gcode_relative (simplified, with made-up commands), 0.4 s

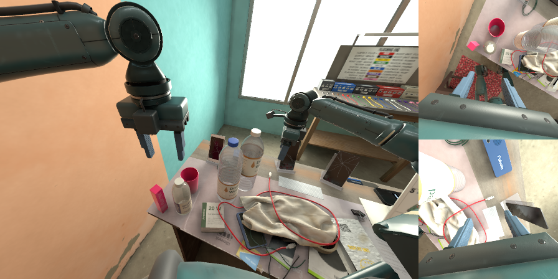R 458 -410 162, 1 0 -100, 74 -67 0, 70. L 366 16 324, -1 0 -100, -34 -94 0, 60. Base. Head -14 36. Camera 114 -21 530, 78 -20 -59, -24 -97 0

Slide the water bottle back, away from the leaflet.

M2
